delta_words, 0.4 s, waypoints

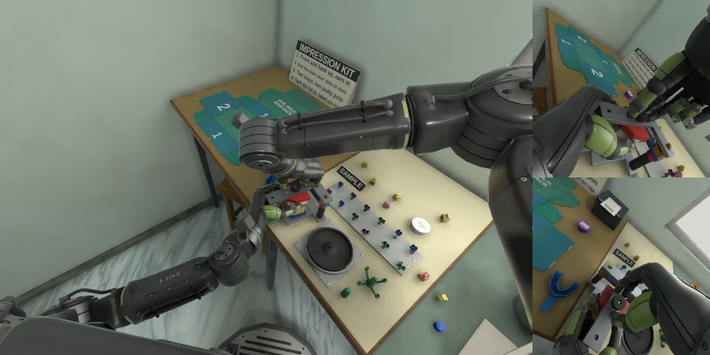R 69 441 341, 0 100 0, 83 0 56, 30, tips 14 24 124, 24 69 126, 6 70 125, -10 41 63, -22 40 57. L 62 484 338, 89 20 40, 41 0 -91, 28, tips 14 -17 124, 14 -75 125, 6 -45 63, -10 -43 56, -22 -42 51. Base. Camera 559, 0 77 64, 100 0 0

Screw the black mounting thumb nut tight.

R right 2 near 1 ccw 44 tipleft 1 close 1t500500500i500500500m500500500r500499502l501500502 L down 1 tipaway 0 close 15t499472493i504529492m500500500r500501500l500500500 B500500500
